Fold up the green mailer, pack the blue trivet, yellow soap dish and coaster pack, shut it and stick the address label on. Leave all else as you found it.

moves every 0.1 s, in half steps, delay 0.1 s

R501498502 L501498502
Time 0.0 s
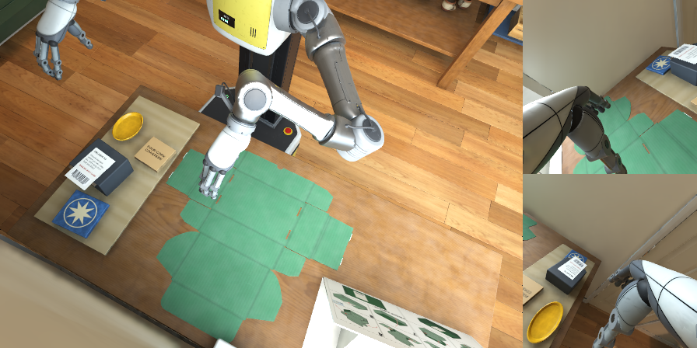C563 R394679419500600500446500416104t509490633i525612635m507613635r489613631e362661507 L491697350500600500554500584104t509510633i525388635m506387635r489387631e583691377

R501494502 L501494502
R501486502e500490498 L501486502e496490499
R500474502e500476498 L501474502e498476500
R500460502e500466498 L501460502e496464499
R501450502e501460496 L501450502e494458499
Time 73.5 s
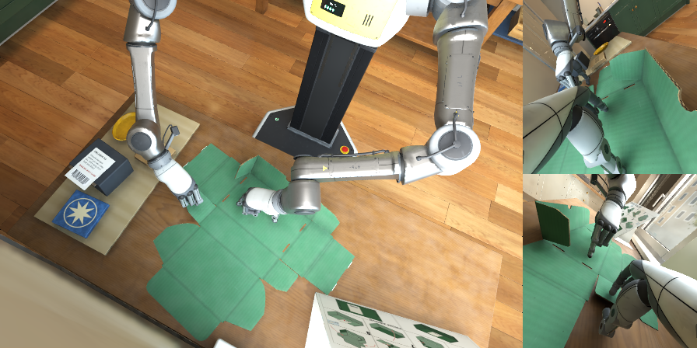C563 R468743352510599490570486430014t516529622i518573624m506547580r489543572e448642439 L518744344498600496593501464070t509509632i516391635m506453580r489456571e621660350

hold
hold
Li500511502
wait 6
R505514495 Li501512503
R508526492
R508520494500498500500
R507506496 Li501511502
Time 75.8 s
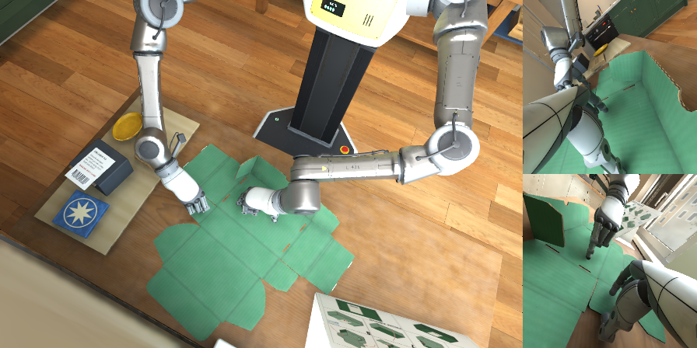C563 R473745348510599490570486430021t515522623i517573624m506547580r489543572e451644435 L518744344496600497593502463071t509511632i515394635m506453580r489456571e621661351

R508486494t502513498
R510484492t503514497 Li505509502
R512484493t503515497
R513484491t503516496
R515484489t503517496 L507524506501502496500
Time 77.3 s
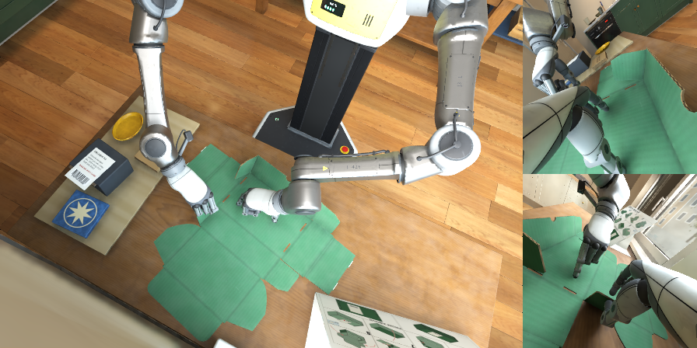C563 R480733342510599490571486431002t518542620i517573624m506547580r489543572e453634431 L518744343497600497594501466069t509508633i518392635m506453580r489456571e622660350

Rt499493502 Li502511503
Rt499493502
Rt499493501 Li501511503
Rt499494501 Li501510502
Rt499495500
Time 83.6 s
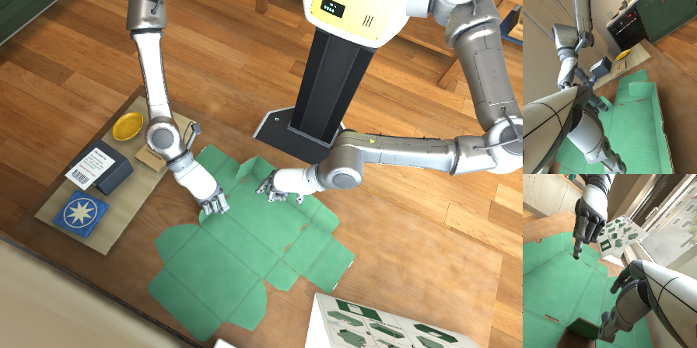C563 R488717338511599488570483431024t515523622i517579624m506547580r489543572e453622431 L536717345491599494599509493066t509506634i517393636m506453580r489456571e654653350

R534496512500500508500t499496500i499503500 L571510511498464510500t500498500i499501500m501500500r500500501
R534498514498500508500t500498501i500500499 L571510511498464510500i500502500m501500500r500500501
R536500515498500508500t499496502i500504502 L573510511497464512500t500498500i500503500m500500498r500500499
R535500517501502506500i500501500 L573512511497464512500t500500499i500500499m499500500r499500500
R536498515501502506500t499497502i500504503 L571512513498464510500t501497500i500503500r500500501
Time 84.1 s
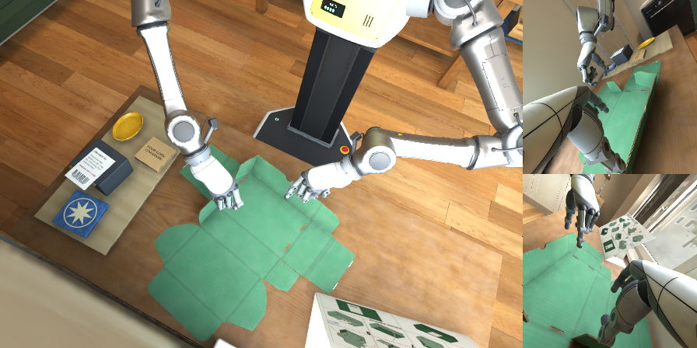C563 R496716341504599487570488430030t514518624i516583625m506547580r489543572e453619431 L554719348484598488595519525062t510503634i516397636m507453579r489456570e677669365

R536500515500500508500t499497503i500501501 L571512513498464510500t501496500i500503500m500500502r500500501
R536500515498500508500t499496504i500505505 L571510511498464510500t500497500i500502500
R536498515498500508500t499496504i500502502 L571510511498464510500t500495501i500504501m500500499r500500498
R534500514501502506500t500498501i500504503 L571512513498464510500t500500499i500499500m500499500r500501500
R536500515501502506500t500498502i500501501 L571512513498464510500t500497500i500503500m500500501r500500501e548534575
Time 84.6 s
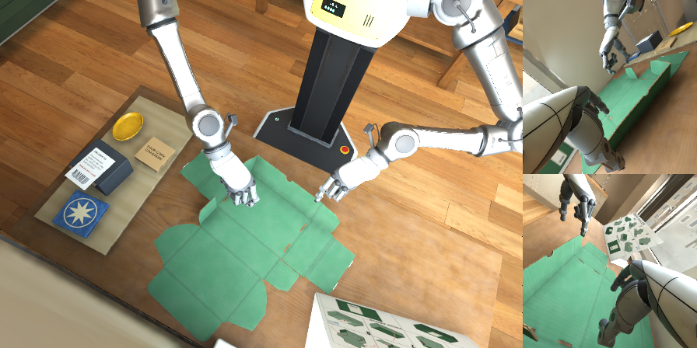C563 R505716344498599487570492429037t513513628i516588629m506547580r489543572e455617430 L571721350480596482582527551056t511499634i516400636m507453580r489456571e690678380

R534500514500500508500i500503503 L571512511498464510500t500497499i500501499m500500501r500500501
R534500514500500508500t499497503 L568510510498464510500t501496500i500503499
R532510514499500506500i500503503 L547508509497474505500t500499500i500499500
R526526512499502506500t499496503i500505504 Lt500499500i500502500
R513558507t499494502i500508503
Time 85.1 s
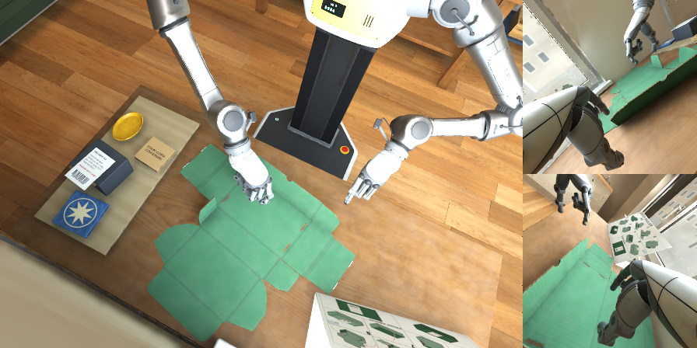C563 R514718347490599487570497429043t512510632i516592632m506547580r489543572e459616426 L588724352478594474560534572051t511495634i516402635m507453581r489457571e701686400

R505588503500500502500t498490502i500509502 L498500500i500503500
R501600504t498488501i500510501
R501594504t498489500i500510500
R499578504t498491499i500508499
R499562504i500505499
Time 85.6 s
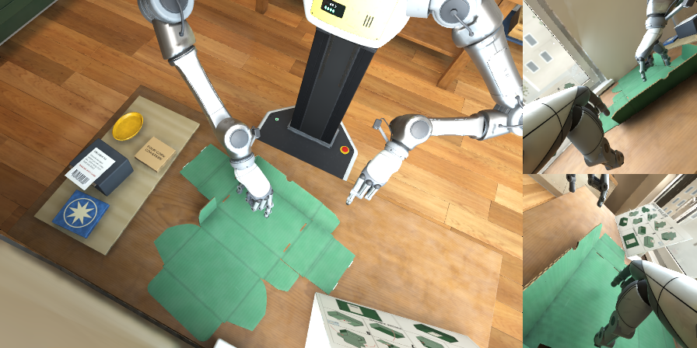C563 R516741348489599487570499429066t509495634i516608635m506547580r489543572e459639425 L588724352478594474560534572049t511494634i516405635m507453581r489457571e701686400

R499536504
hold
hold
Ri502501500
Ri503501500
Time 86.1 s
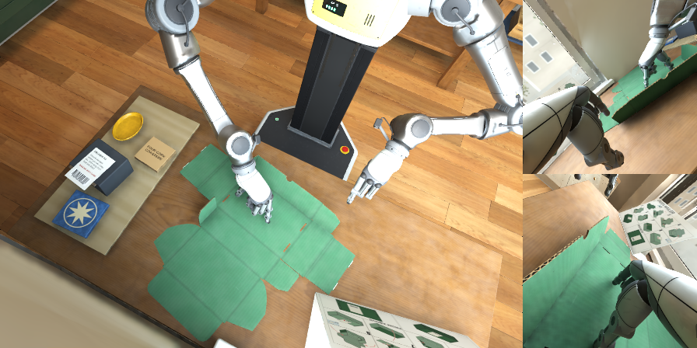C563 R516744347487598487570499429072t509490633i515611634m506547580r489543572e461641424 L588724352478594473560534572049t511494634i516405635m507453581r489457571e701686400

hold
L496498501
Ri503500500 L494500501
hold
Rt500501500i503500500
L498498500
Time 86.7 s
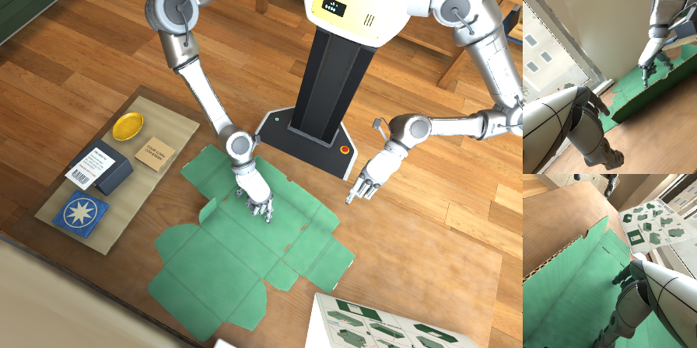C563 R516744347488598486570499429073t509490633i515612634m506547580r489543572e460641424 L588724352478594473560534572049t511494634i516405635m507453581r489457571e700687400

Ri504500501
Rt500502500
Rt501503500
Rt501505501i504499500
L495512497
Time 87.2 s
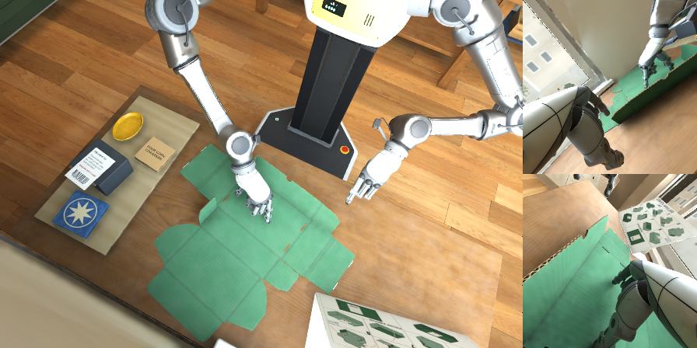C563 R516744347487598487570500428073t509491632i516613634m506547580r489543572e461640424 L588724352478594473560534572049t511494634i516405635m507453581r489457571e700687400

L486542488
Ri503497501 L478568480500498500500
Ri503495502 L476578474e465542508
Ri503492503 L469562466t501497498i500503498
Ri503490503 L454520450497500503500t500493500i500506500m500500499
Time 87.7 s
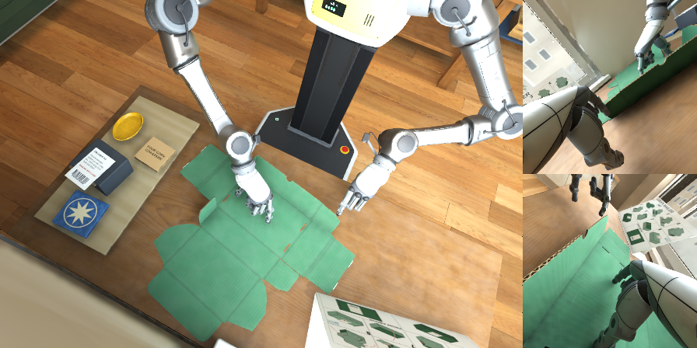C563 R516744347487598487570499428073t509490632i516613634m506547580r489543572e460641424 L583739346479594473559534573047t511493633i516406635m507453581r489457571e693695401

Ri503488503 L442486441493500504500t500499499i500501499
Ri503487504 L436478448494498501500t501498497i500501497
Rt501505501i503486504 L434482466496496493500t500491499i500506499m500500499r500500499
Ri503485504 L432484484497496487500t502476496i502521497m500500497r500500497e426510449
L432484500497496485500t502474495i503523495m500500496r500500497e425510453
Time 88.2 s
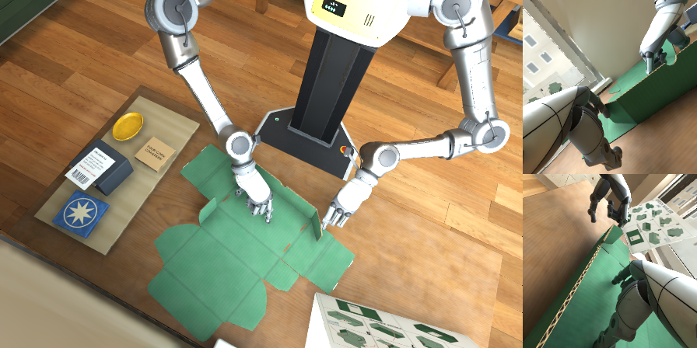C563 R516744347488598486570498428073t509490632i516611634m506547580r489543572e460641424 L569736335480593469559536573035t513485631i516414633m507453579r489457571e680699392

L437484514498496483500t502469489i504530489r500500497e424512463
L448488527498496483500t500484494i502515494m500500497r500500497e430514475
L460488538502496482500t497517500i498486495m500500502r500500503
L464488545505498487500t498517495i497476496
L469490544506500491500t498518493i497473495
